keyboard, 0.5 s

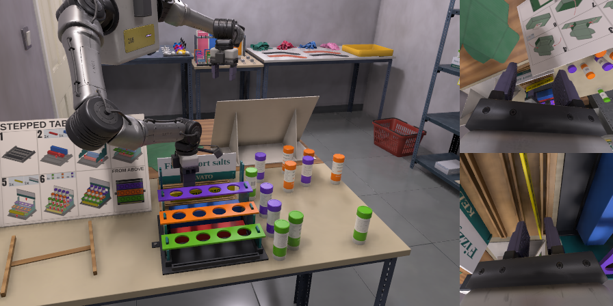R -127 602 1074, 0 100 0, 33 0 -94, 28. L -17 346 1445, 0 100 0, 92 0 -40, 60. Base. Camera 695, 1 42 91, 100 -2 0

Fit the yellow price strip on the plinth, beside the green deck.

R> a1 f40 w1 x28
